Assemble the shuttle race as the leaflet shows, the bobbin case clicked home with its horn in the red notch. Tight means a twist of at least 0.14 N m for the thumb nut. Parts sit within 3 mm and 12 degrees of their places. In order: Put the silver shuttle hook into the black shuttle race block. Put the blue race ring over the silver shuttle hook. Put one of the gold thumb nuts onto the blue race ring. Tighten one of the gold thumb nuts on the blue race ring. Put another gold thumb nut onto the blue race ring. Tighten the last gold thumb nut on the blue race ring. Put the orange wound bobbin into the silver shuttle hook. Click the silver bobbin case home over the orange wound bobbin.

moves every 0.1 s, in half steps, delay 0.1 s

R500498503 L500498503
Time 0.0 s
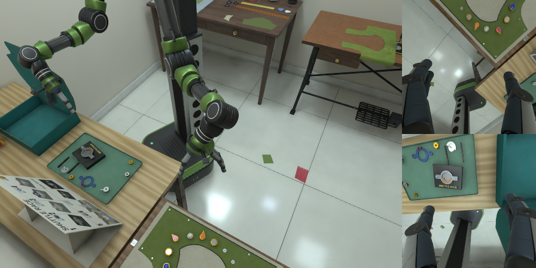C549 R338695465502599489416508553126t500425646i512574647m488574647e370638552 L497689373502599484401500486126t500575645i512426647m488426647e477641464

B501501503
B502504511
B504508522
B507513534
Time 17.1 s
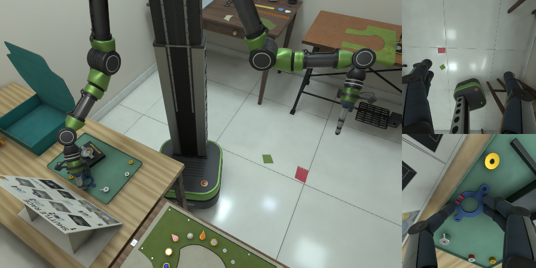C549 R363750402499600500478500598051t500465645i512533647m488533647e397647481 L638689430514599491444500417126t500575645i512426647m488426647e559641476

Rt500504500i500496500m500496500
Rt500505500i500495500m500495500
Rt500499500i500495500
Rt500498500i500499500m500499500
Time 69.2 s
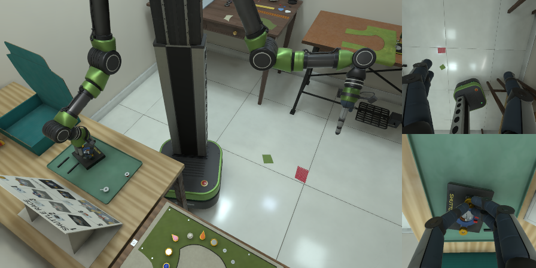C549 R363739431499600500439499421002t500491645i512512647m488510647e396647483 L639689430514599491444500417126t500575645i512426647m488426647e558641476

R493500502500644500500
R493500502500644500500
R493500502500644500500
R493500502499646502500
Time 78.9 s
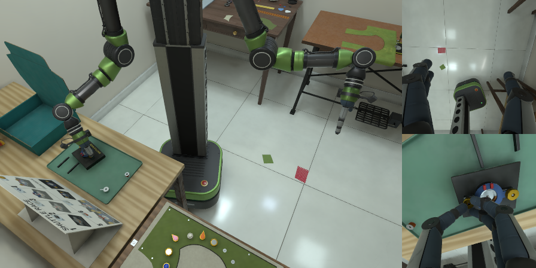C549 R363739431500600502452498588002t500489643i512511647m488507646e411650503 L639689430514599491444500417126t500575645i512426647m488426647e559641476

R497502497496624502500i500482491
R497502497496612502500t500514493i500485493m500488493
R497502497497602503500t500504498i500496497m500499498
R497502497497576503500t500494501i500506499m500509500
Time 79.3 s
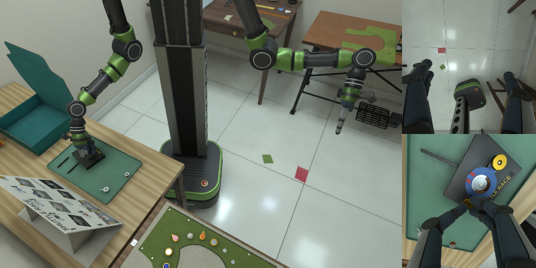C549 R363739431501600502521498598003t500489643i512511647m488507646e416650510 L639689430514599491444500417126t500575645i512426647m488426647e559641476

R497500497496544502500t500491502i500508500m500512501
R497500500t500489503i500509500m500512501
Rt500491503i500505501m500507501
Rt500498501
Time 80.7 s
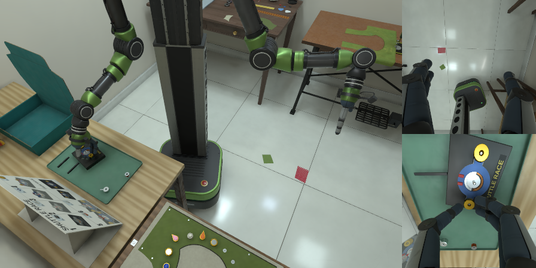C549 R363740431500600501534500594021t500480646i512519647m488519647e416650510 L639689430514599491444500417126t500575645i512426647m488426647e559641476

R498498499500402500500
R497498497498382499500
R496498499498366499500
R496498499498358499500
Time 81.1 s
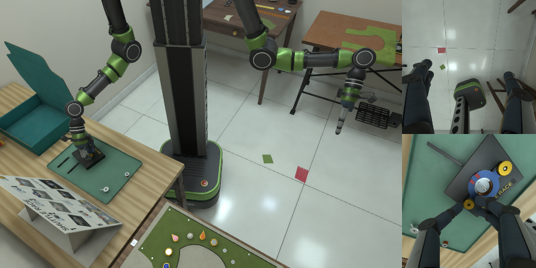C549 R363740431499600501472499596021t500480646i512519647m488519647e413650505 L639689430514599491444500417126t500575645i512426647m488426647e559641476

R497498500498356499500
R497498500498356499500
R499500502501358498500
R497500503501358498500
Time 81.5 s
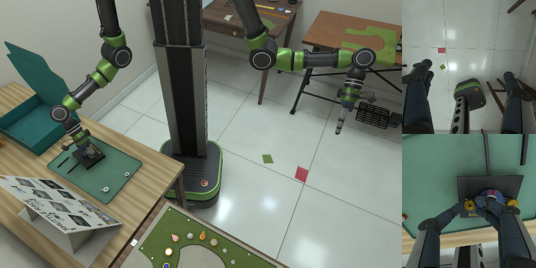C549 R363739430499600499410499544021t500480646i512519647m488519647e403650495 L638689430514599491444500417126t500575645i512426647m488426647e559641476

R497500503503358500500
R497498503503356500500
R499498502503356500500
R500498500503358500500
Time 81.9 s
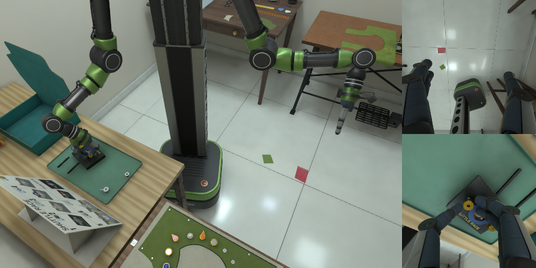C549 R363740431499600499407499463021t500480646i512519647m488519647e396648485 L638689430514599491444500417126t500575645i512426647m488426647e559641476

R500498500501358498500
R500498500501358498500
R500498503501358498500
R500498503502358501500
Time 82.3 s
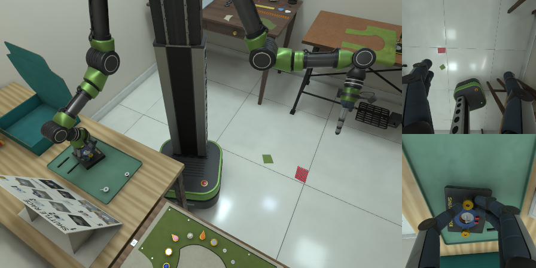C549 R363739430500600499465499406021t500480646i512519647m488519647e397647481 L638689430514599491444500417126t500575645i512426647m488426647e559641476

R500500503502358501500
R500500503502358501500
R497500503500358500500
R499498504500358500500
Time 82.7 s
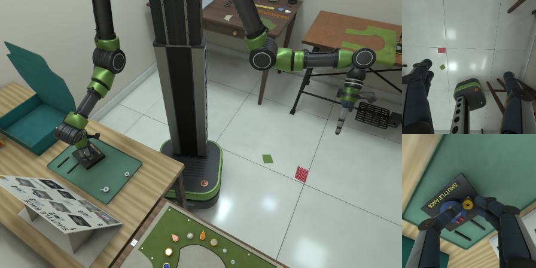C549 R363739430500600500545500411021t500480646i512519647m488519647e403649487 L639689430514599491444500417126t500575645i512426647m488426647e559641476

R499500504500356500500
R500498503502356501500
R497500503500358500500
R499500504499358502500
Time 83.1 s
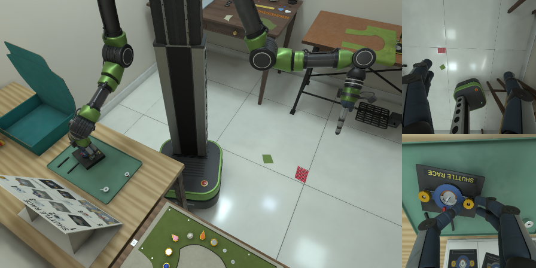C549 R363739430500600501597500474021t500480646i512519647m488519647e409650499 L639689430514599491444500417126t500575645i512426647m488426647e559641476

R499500504497366500500
R500500503497376500500
R499498502498388499500t500506500i500495500m500495500
R497500503498398499500
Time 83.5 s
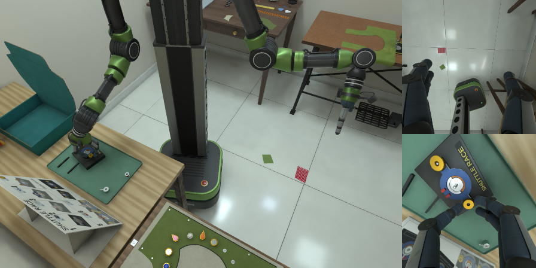C549 R363739431501600501588499547020t500481646i512518647m488518647e414650509 L639689430514599491444500417126t500575645i512426647m488426647e559641476

R496500502497410500500t500506500i500495500m500495500
R494498501496438502500t500501500i500495500m500494500
Ri500495500m500495500
Ri500495500m500494500
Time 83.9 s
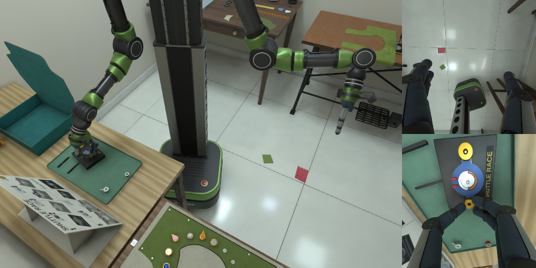C549 R363739430500600500562500578009t500485646i512512647m488512647e416649512 L638689430514599491444500417126t500575645i512426647m488426647e559641476

Ri500494500m500494500
Ri500499500m500494500
Rt500506498i500496498m500496498
R497502500500512500500t500514494i500490495m500491495
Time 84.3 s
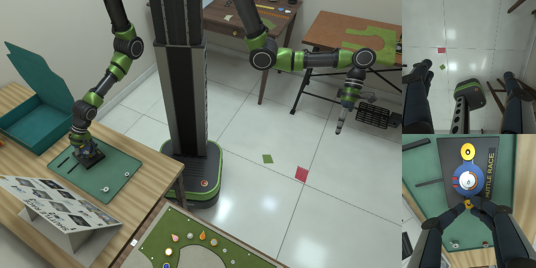C549 R363739431500600500562500579006t500486646i512510647m488509648e416649512 L639689430514599491444500417126t500575645i512426647m488426647e559641476

R497502500501538498500t500521489i500484492m500485491
R497500500500562500500t500520489i500482491m500483491
R497500500500580500500
R497500500499600502500t500518491i500484492m500484492
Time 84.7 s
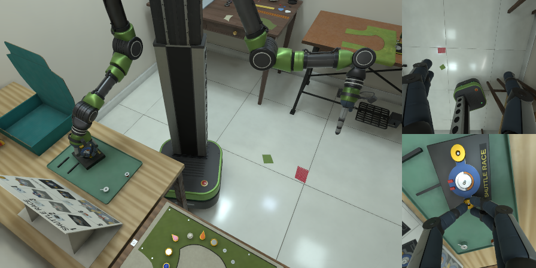C549 R363739431500600500581500558003t500489644i512510647m488509647e415650511 L638689430514599491444500417126t500575645i512426647m488426647e558641476

R497500500499618502500t500516492i500485493m500485493
R497500500499634502500t500515493i500486494m500487494
R497500500499640502500t500514493i500487494
R497500500500642500500t500516492i500486493m500486493
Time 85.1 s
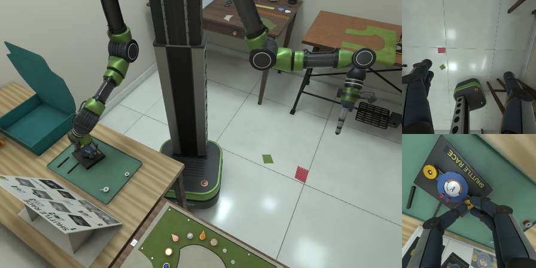C549 R363739431500600499600500490003t500489644i512510647m488509647e410650503 L639689430514599491444500417126t500575645i512426647m488426647e559641476

R497500500500644500500t500518491i500484492m500484492
R497500500500644500500t500520489i500482491m500483491
R499500502500644500500
R499500502501644498500
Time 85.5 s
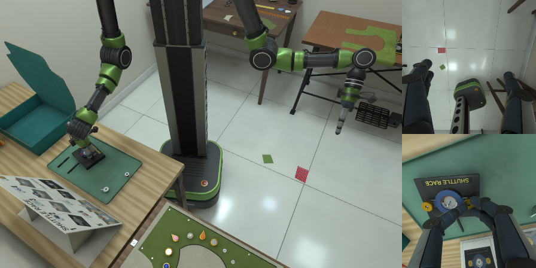C549 R363739431499600499560500420003t500489644i512510647m488509647e405649490 L639689430514599491444500417126t500575645i512426647m488426647e559641476

R499500502500644497500
R500500500500644497500
R500500500498642499500
R500500500498642499500
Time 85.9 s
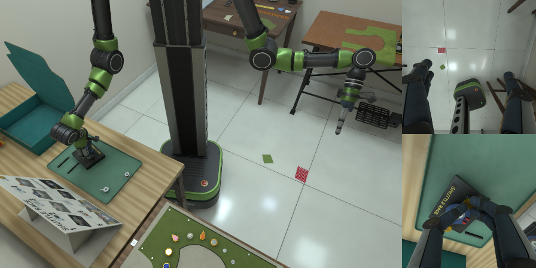C549 R363739431499600500481500402003t500489644i512510647m488508647e399647482 L638689430514599491444500417126t500575645i512426647m488426647e559641476

R500500500498642499500
R500500500498644499500
R500500500498644499500
R500500500498644499500
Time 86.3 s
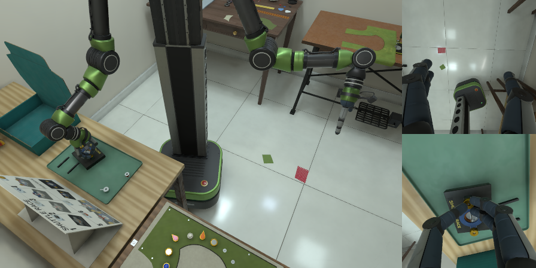C549 R363739431499600500415499448003t500489644i512510647m488509647e396647484 L638689430514599491444500417126t500575645i512426647m488426647e559641476

R498500499498644499500
R500500497498642499500t500518491i500484492m500484492
R500500497497642500500t500520489i500482491m500483491
R500500497497642500500
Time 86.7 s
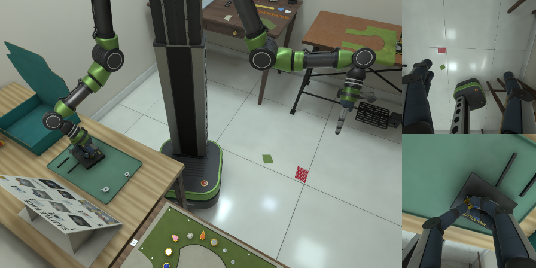C549 R363739431500600501404499528003t500489644i512510647m488509647e401649492 L638689430514599491444500417126t500575645i512426647m488426647e559641476

R498500499497644500500
R498502499497644500500
R498502499499642502500
R498502499499634502500
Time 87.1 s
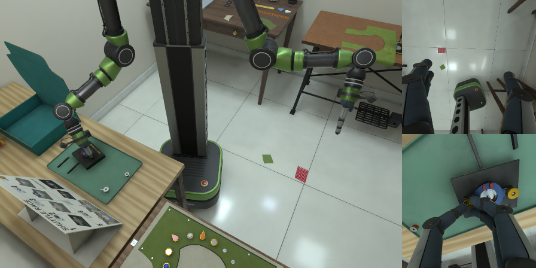C549 R363739431500600501456499590003t500489644i512510647m488509647e411650503 L639689430514599491444500417126t500575645i512426647m488426647e559641476

R497502500499626502500
R497502500499614502500t500518491i500484492m500484492
R497502500499604502500t500508496i500492496m500493496
R497502500497584503500t500496500i500504499m500505499
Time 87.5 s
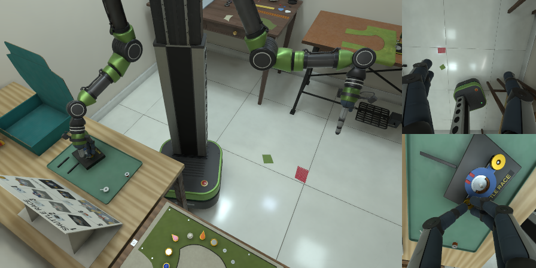C549 R363739431501600501524499597003t500489644i512510647m488509647e416650509 L639689430514599491444500417126t500575645i512426647m488426647e559641476

R498502499497552503500t500491502i500508500m500510500
R497500500t500490502i500509500m500511500
Rm500508501
R497500503500502500500i500503500m500503500
